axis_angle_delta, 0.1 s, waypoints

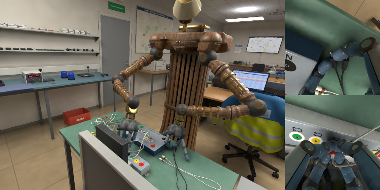R 718 72 69, 35 15 -92, 37 89 28, 6, tips 0 -10 178, 11 1 179, -1 15 179, -15 0 178. L 413 233 2, 15 -5 -99, -94 31 -15, 11, tips 0 14 162, 143 0 160, 0 -16 164, -142 0 161. Base. Camera 1219 665 661, -70 -65 -30, -69 72 5

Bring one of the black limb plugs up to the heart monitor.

right position: 0.0 0.0 -0.8; rotation: -0.46 0.88 -0.07 0.6; gripper: 0.0; thumb: 0.0 2.4 -1.6; index: -3.5 -0.1 -2.7; middle: 0.1 -3.7 -2.7; ring: 3.5 0.0 -2.5
left position: 0.1 0.0 -0.1; rotation: -0.65 -0.20 0.73 0.1; gripper: 0.0; thumb: 0.0 -0.9 -0.8; index: -0.3 0.0 0.2; middle: 0.0 1.8 -1.6; ring: 0.2 0.0 0.1
base: 0.0 0.0 0.0
